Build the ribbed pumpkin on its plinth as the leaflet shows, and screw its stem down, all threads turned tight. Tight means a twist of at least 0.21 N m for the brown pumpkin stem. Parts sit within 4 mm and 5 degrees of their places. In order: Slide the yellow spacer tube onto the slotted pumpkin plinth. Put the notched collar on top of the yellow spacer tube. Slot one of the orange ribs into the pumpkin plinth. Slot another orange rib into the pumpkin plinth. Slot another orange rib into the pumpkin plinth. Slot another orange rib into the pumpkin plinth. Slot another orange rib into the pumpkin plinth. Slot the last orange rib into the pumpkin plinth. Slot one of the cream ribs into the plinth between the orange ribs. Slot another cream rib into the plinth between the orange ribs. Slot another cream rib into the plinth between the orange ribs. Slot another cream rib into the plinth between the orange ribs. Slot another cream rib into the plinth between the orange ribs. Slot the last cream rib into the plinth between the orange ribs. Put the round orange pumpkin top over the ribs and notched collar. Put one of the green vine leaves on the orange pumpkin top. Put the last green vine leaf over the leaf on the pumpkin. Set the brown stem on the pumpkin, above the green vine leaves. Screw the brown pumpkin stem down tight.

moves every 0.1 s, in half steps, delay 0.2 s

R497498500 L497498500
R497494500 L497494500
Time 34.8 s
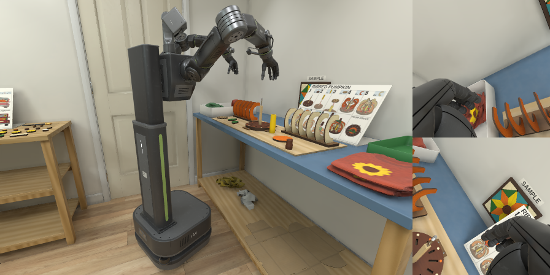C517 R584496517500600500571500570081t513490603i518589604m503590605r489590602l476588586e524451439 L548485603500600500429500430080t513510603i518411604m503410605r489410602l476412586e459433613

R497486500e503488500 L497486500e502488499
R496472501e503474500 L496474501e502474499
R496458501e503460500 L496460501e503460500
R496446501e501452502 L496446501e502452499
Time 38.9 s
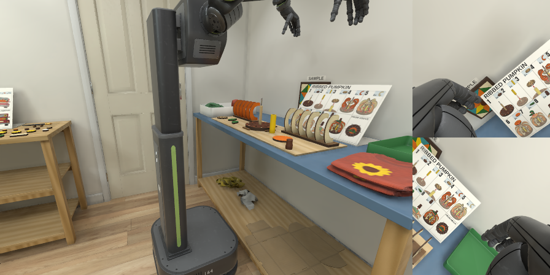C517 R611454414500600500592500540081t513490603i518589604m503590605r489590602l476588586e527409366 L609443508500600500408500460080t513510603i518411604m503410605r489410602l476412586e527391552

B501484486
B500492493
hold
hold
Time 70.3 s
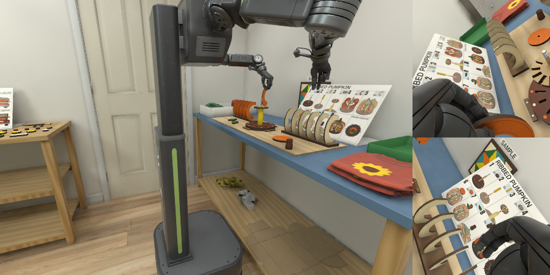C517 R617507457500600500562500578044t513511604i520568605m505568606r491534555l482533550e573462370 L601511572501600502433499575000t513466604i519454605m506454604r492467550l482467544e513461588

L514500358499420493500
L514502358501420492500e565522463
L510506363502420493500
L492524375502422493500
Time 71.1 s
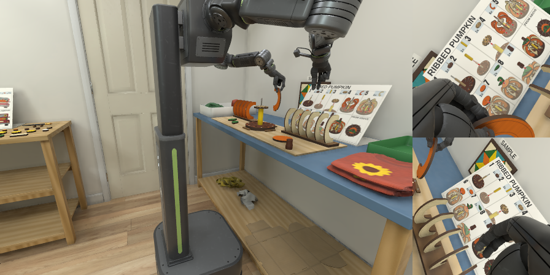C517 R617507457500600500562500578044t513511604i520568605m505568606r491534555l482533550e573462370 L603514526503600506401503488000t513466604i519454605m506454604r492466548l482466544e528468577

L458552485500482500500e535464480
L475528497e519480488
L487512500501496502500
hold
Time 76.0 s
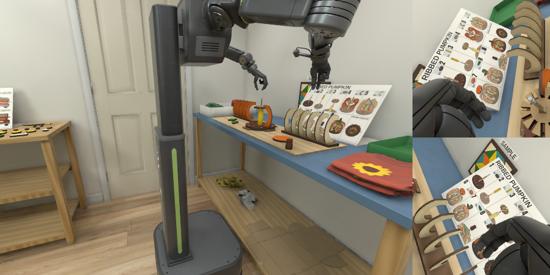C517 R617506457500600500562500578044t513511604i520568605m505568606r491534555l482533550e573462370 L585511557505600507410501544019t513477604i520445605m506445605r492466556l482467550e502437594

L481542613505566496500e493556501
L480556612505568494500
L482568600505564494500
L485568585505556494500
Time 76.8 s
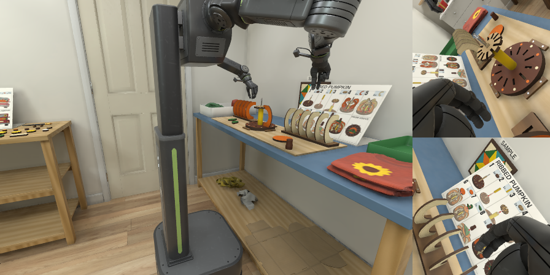C517 R617507457500600500562500578044t513511604i520568605m505568606r491534555l482533550e573462370 L581527593515599505460501592019t513477604i520445605m506445605r492466556l482467550e502454594

hold
L499498498
hold
hold
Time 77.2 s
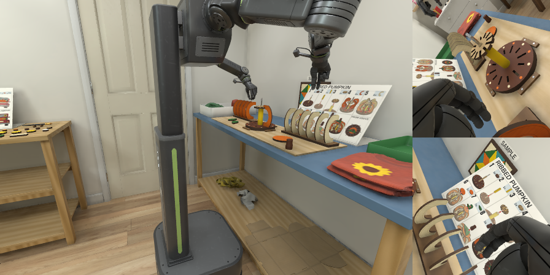C517 R617506457500600500562500578044t513511604i520568605m505568606r491534555l482533550e573462370 L581529594516599506464500593019t513477604i520445605m506445605r492466556l482467550e504456593

L499510498
L497522500
L497536500
L496546498t500498500i500502500m500502500
L499544498t500496500i500504500m500505500
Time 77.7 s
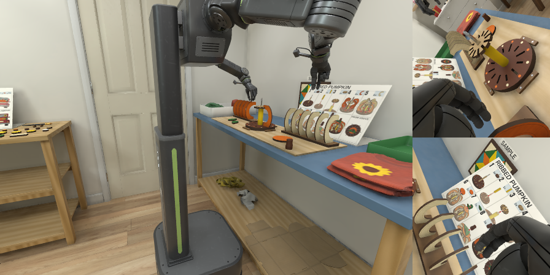C517 R617506457500600500562500578044t513511604i520568605m505568606r491534555l482533550e573462370 L581531594516599506464500593019t513477604i520445605m506445605r492466556l482467550e505457592

L498536497i500504500
L499522498t499496500i500505500m500505500
Lt499497500i500505500m500505500
Lt500497500i500505500m500505500
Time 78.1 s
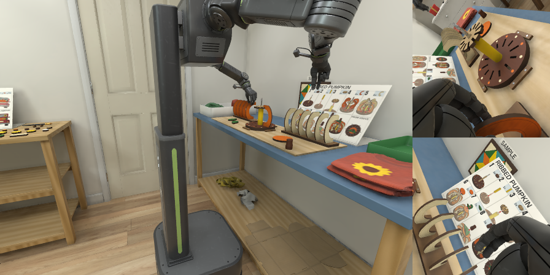C517 R617507457500600500562500578044t513511604i520568605m505568606r491534555l482533550e573462370 L581539594516599506464500593012t513473604i520448605m506449605r492466556l482467550e507461591

Lt500496500i500505500m500505500
Lt500496500i500505500m500505500
Lt500501500i500505500m500501500
Lt502486495i499506497m499506496r500500499l500500499
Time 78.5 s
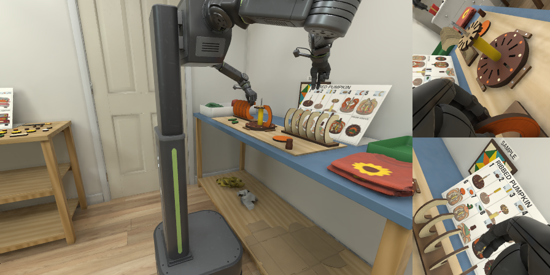C517 R617506457500600500562500578044t513511604i520568605m505568606r491534555l482533550e573462370 L581540594516599506464500593004t513471605i520454606m506454606r492466556l482467550e507462590

L497496500t504472486i497512493m498512492r500500497l501500498
L499488498t506462477i496516490m498517489e504488502
L498476497t505465479l501500498
L496460498t505465479i496517491r500500498l501500498
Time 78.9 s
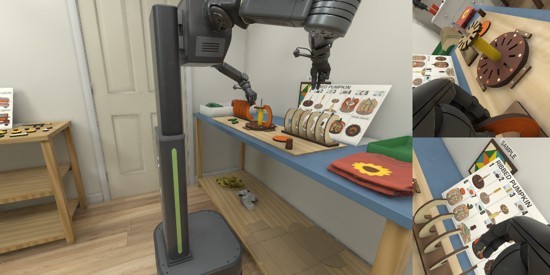C517 R617507457500600500562500578044t513511604i520568605m505568606r491534555l482533550e573462370 L581540594516599506464500593000t513469604i520456605m507456604r492466554l482467549e507462590

L491446495500498500500r500500498
L474428482500494500500r500500498l500500498
L459418463500488497500
L452436431500482497500m498517489r500500498l500500498
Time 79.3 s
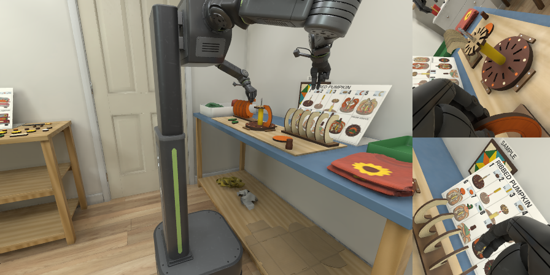C517 R617507457500600500562500578044t513511604i520568605m505568606r491534555l482533550e573462370 L580532594516598507463500593000t513468604i520455605m505456605r492467552l483467547e505458592

L453462400498478497500
L457484379498478497500e442476507
L461494371496478495500r499499498l500499499
L464498369498476494500
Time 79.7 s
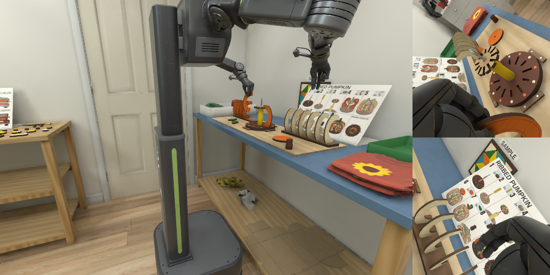C517 R617506457500600500562500578044t513511604i520568605m505568606r491534555l482533550e573462370 L572523582517598509453500588000t513468604i520455605m505456605r492467550l483467545e490450596

L465500367498476494500
L471502365498476497500
L482506362498478497500r500499499l500499499
L496512364496478495500
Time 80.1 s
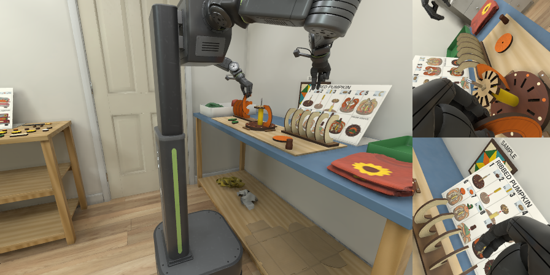C517 R617507457500600500562500578044t513511604i520568605m505568606r491534555l482533550e573462370 L566523559518598512441501580000t513468604i520455605m505456605r491466548l482466544e483447597

L511516367498476494500
L523518376498476494500
L528518390499478493500e588572470
L525516415499484493500e574558471
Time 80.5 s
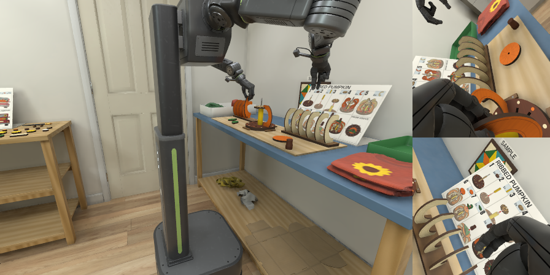C517 R617506457500600500562500578044t513511604i520568605m505568606r491534555l482533550e573462370 L565525536517597514430502572000t513468604i520455605m505456605r492465547l482465543e491453596

L517512441499488496500
L509506470
hold
hold
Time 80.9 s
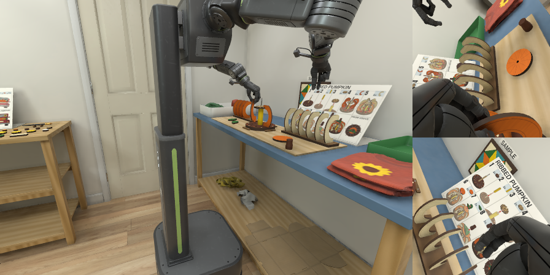C517 R617507457500600500562500578044t513511604i520568605m505568606r491534555l482533550e573462370 L569528521519597515424505564000t513468604i520455605m505456605r492465547l482465543e504464591

hold
hold
L507510509502502499500
L513520517503502500500
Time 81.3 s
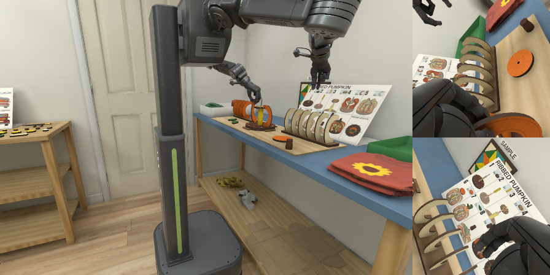C517 R617506457500600500562500578044t513511604i520568605m505568606r491534555l482533550e573462370 L570528521519597515423505564000t513468604i520455605m505456605r492465547l482465543e506465590

L516528521503502500500
L513530517
L507520512
L502510506
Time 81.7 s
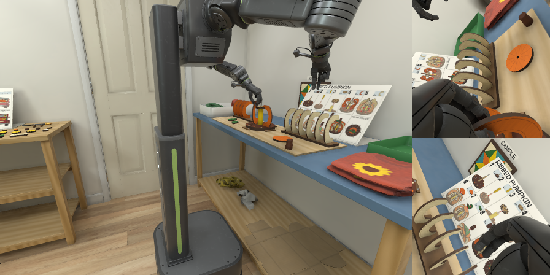C517 R617507457500600500562500578044t513511604i520568605m505568606r491534555l482533550e573462370 L572532523519597516424504565000t513468604i520455605m505456605r492465547l482465543e506465590

hold
hold
hold
L497504500
L497508500
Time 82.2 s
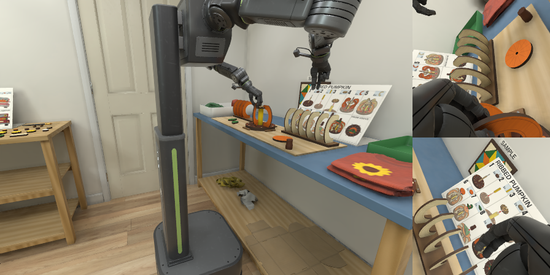C517 R617506457500600500562500578044t513511604i520568605m505568606r491534555l482533550e573462370 L573534524519597516424504565000t513468604i520455605m505456605r492465547l482465543e506466589

L497512500500502500500
L498512501
hold
L497504500
